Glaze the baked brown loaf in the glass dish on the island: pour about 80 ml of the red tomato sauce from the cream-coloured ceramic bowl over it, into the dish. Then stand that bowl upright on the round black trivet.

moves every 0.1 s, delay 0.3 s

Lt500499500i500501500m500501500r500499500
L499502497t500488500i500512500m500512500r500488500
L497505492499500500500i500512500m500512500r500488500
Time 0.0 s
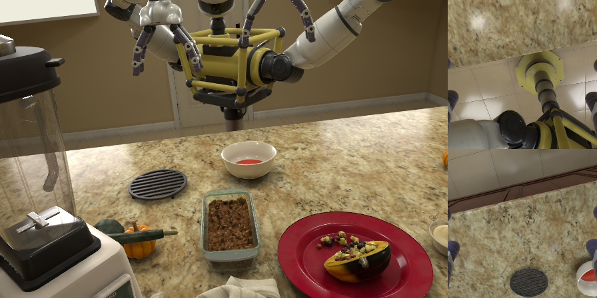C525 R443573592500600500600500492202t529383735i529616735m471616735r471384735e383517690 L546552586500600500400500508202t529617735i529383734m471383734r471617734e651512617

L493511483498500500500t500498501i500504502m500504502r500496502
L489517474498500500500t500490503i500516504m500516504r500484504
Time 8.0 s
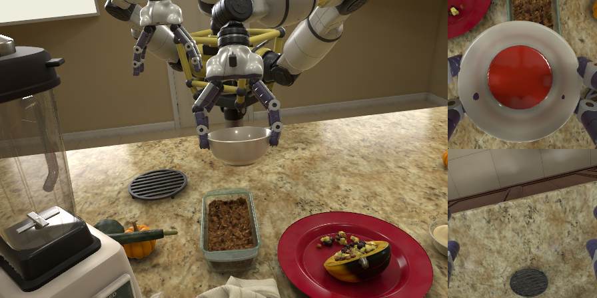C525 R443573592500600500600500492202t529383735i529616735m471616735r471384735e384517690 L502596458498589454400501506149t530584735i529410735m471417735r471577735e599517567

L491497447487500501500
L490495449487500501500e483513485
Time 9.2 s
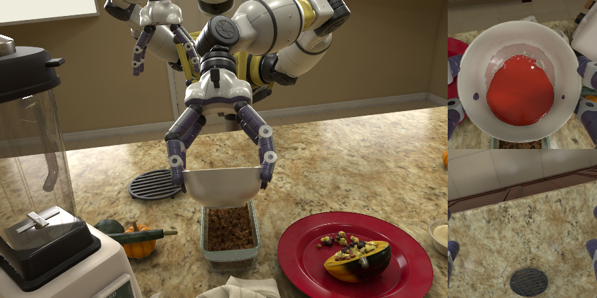C525 R443573592500600500600500492202t529383735i529616735m471616735r471384735e383517690 L493594411498570429400500504149t530584735i529410735m471417735r471577735e579530552

hold
hold
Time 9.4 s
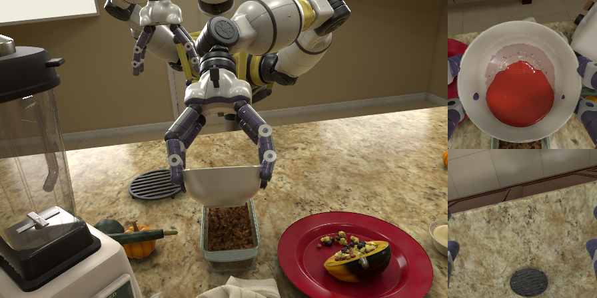C525 R443573592500600500600500492202t529383735i529616735m471616735r471384735e383517690 L493594411498570429400500504149t530584735i529410735m471417735r471577735e580530552

hold
hold
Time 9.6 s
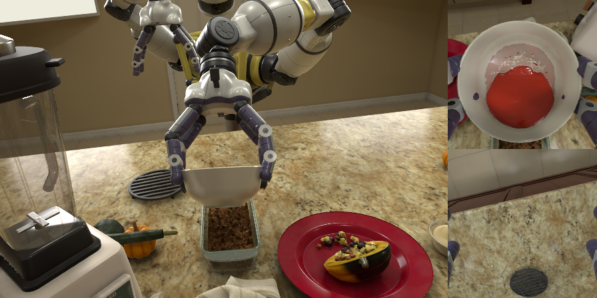C525 R443573592500600500600500492202t529383735i529616735m471616735r471384735e383517690 L493594411498570429400500504149t530584735i529410735m471417735r471577735e580530552

hold
hold
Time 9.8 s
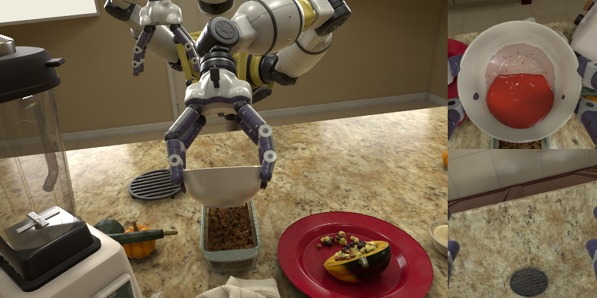C525 R443573592500600500600500492202t529383735i529616735m471616735r471384735e383517690 L493594411498570429400500504149t530584735i529410735m471417735r471577735e580530552

hold
hold
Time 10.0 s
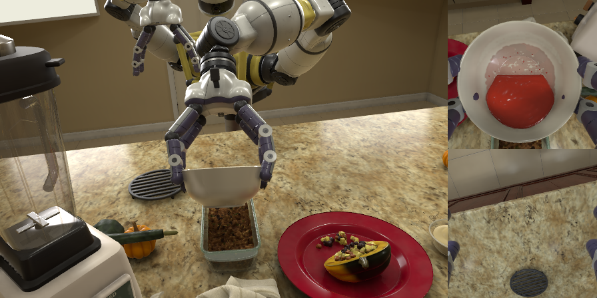C525 R443573592500600500600500492202t529383735i529616735m471616735r471384735e383517690 L493594411498570429400500504149t530584735i529410735m471417735r471577735e580530552

L501499501498500500500
L501501502495500500500
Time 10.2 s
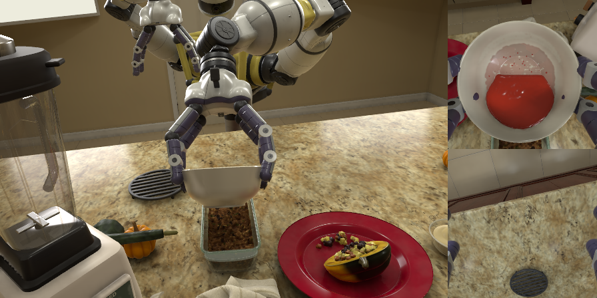C525 R443573592500600500600500492202t529383735i529616735m471616735r471384735e383517690 L493594411498570429400500504149t530584735i529410735m471417735r471577735e580530552

L501504504491500500500e516503501
L500507506489500500500e521509499
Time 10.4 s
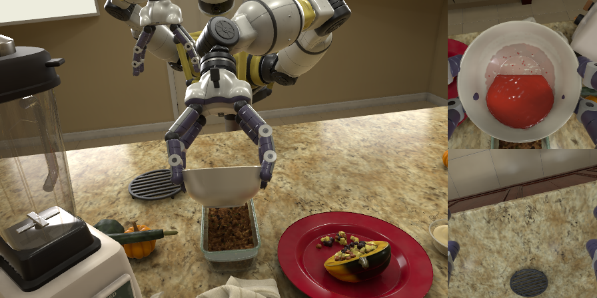C525 R443573592500600500600500492202t529383735i529616735m471616735r471384735e383517690 L493594411498569427400500504149t530584735i529410735m471417735r471577735e580530553

L500508506488501500500e519506500
L500508506487501500500
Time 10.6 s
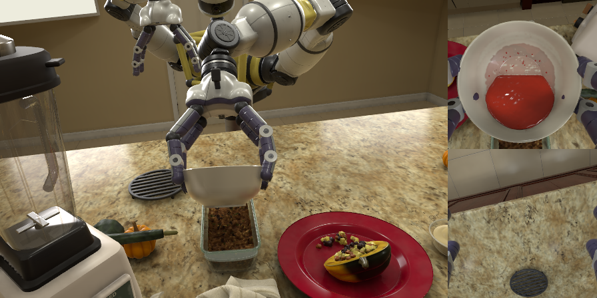C525 R443573592500600500600500492202t529383735i529616735m471616735r471384735e383517690 L493595411498563422400500503149t530584735i529410735m471417735r471577735e584530553

L499506507488501500500
L500507506490500500500
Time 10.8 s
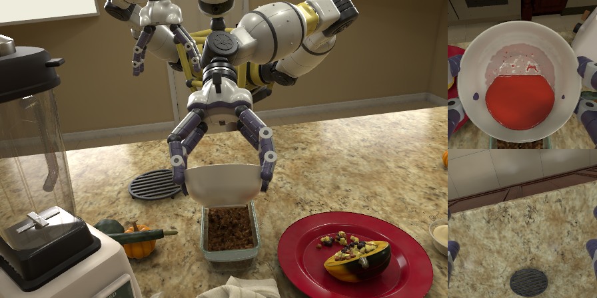C525 R443573592500600500600500492202t529383735i529616735m471616735r471384735e383517690 L493597412498557418400500503149t530584735i529410735m471417735r471577735e588532553

L500504503493500500500
L500501502495500500500
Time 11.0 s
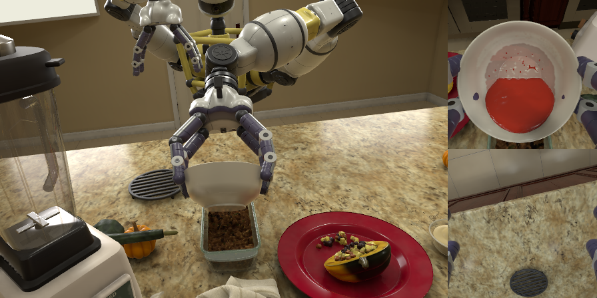C525 R443572592500600500600500492202t529383735i529616735m471616735r471384735e383517690 L493598413497549413400500504149t530584735i529410735m471417735r471577735e590532553

L500498502497501500500
L500499502497501499500
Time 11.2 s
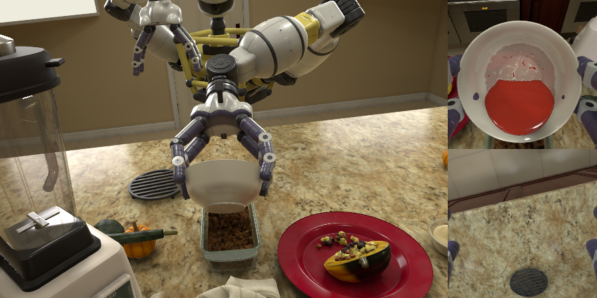C525 R443573592500600500600500492202t529383735i529616735m471616735r471384735e383517690 L493599414497543410400500504149t530584735i529410735m471417735r471577735e591533553

L500499500497500499500
L500499499497500500500
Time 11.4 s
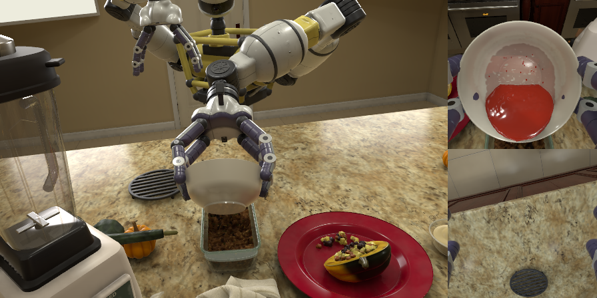C525 R443573592500600500600500492202t529383735i529616735m471616735r471384735e383517690 L493598414496540409400499504149t530584735i529410735m471417735r471577735e592533553

L500498498497500500500
L501499497496500500500
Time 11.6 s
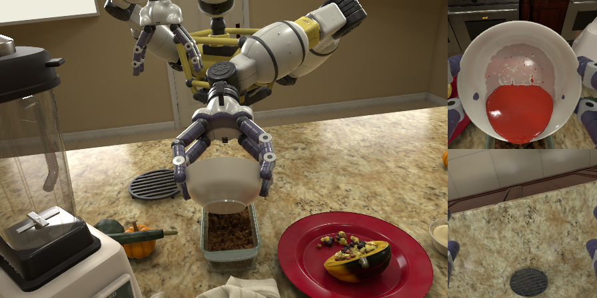C525 R443573592500600500600500492202t529383735i529616735m471616735r471384735e383517690 L493598414496538407400500504149t530584735i529410735m471417735r471577735e592534552

L501499496496500500500
L501499496496500500500m501533499r501468498
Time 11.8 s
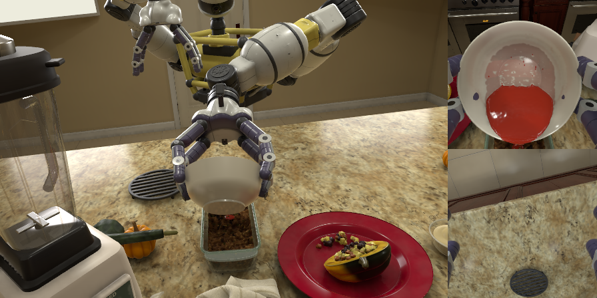C525 R443573592500600500600500492202t529383735i529616735m471616735r471384735e383517690 L493598413496536407400500504149t530584735i529410735m471417735r471577735e592534552

L501497496495500500500i501528502m501533499r501468498
L500498496495500500500
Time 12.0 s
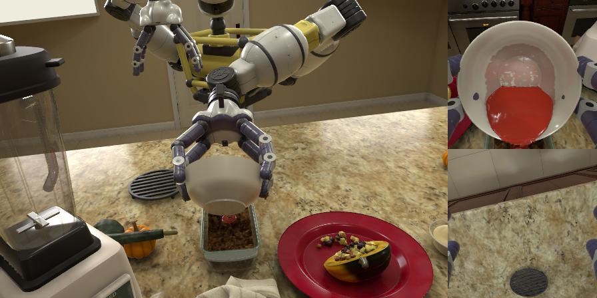C525 R443573592500600500600500492202t529383735i529616735m471616735r471384735e383517690 L493598412496533406400500504149t530584735i529410735m471417735r471577735e592535552

L500499496496500500500
L501499496496500500500
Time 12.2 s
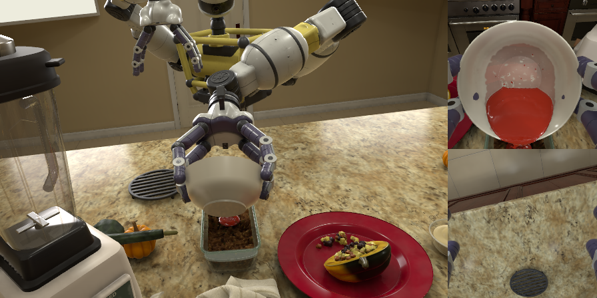C525 R443573592500600500600500492202t529383735i529616735m471616735r471384735e383517690 L493598411496529404400500504149t530584735i529410735m471417735r471577735e592536551

L501498496496500500500
L500498496496500500500
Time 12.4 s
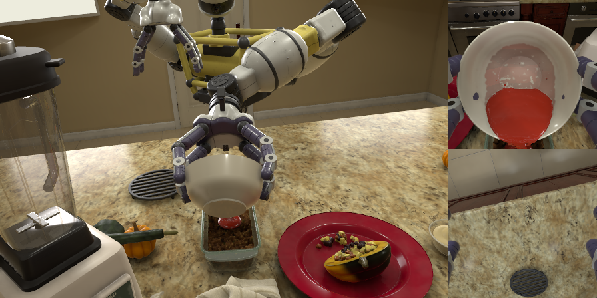C525 R443573592500600500600500492202t529383735i529616735m471616735r471384735e383517690 L493598410496528404400500504149t530584735i529410735m471417735r471577735e591537550

L500499496496500499500
L500499495
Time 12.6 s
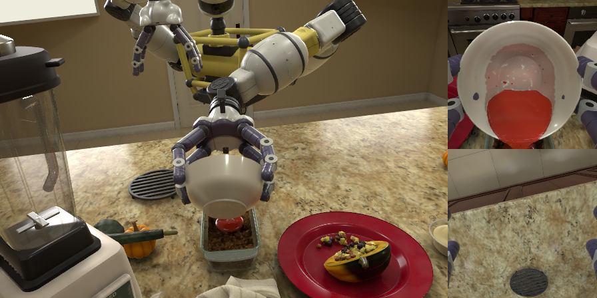C525 R443573592500600500600500492202t529383735i529616735m471616735r471384735e383517690 L494597409496525403400499504149t530584735i529410735m471417735r471577735e591538550

L501499494498500500500
L501499494
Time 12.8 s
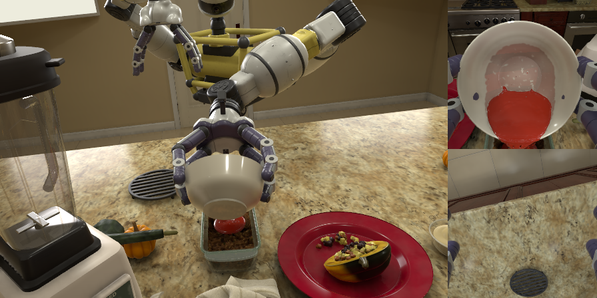C525 R443573592500600500600500492202t529383735i529616735m471616735r471384735e383517690 L493597408496522402400500504149t530584735i529410735m471417735r471577735e591538549

L501499494
L500498494
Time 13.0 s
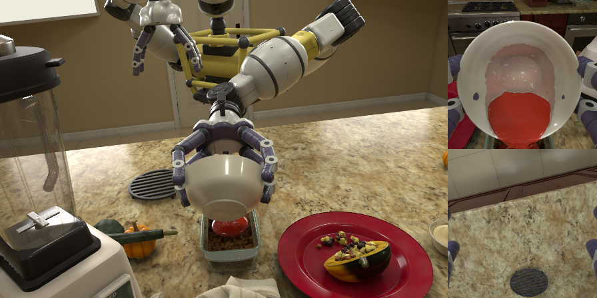C525 R443573592500600500600500492202t529383735i529616735m471616735r471384735e384517690 L493597407496521402400500504149t530584735i529410735m471417735r471577735e590539549

L500498494
L501498494
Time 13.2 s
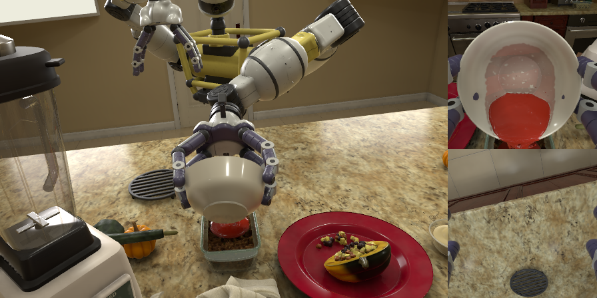C525 R443573592500600500600500492202t529383735i529616735m471616735r471384735e383517690 L494597405496521402400500504149t530584735i529410735m471417735r471577735e589539549

L501499494
L500499494
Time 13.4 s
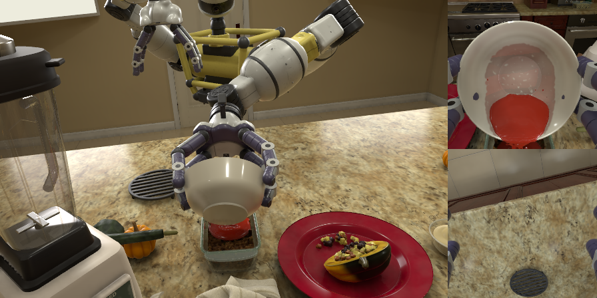C525 R443573592500600500600500492202t529383735i529616735m471616735r471384735e384517690 L494597404496521402400500504149t530584735i529410735m471417735r471577735e589540548

L500499493
L500499494
